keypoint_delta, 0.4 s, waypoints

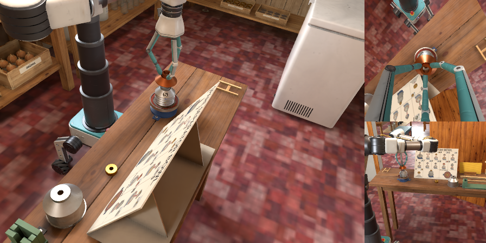R 7 552 787, 0 100 0, 99 0 -12, 26, tips 0 -17 199, 17 11 199, -19 11 199. Base. Camera 715, 8 70 71, 99 -11 0

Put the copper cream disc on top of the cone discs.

R500541500515499497486499501t500510497i484493495m517492494 B500500500
